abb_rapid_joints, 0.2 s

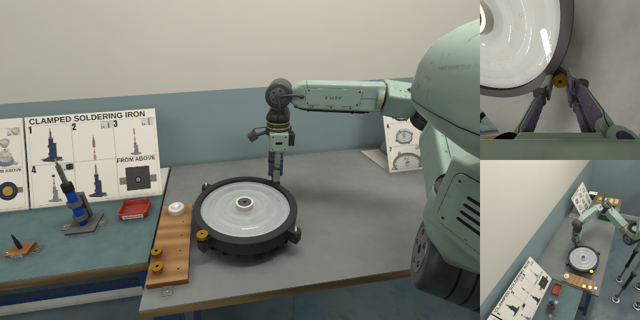R joints 39 109 -83 107 -70 91 -11, 672 137 99, 0 0 -100, 98 -18 0, 24. Torso joints 589. Base. Camera 51 324 493, 88 -11 -47, -14 -99 -4
MoveAbsJ [39.1,108.8,-83.0,106.6,-70.0,90.9,-10.9], vmax, fine, tool0;
g_MoveTo 23.8;
Set_torso [588.6];
Set_base [0.0,0.0,0.0];

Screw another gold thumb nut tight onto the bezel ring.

MoveAbsJ [39.1,109.6,-83.5,106.3,-69.4,90.3,18.7], vmax, fine, tool0;
g_MoveTo 18.1;
Set_torso [587.5];
Set_base [0.1,0.0,0.0];
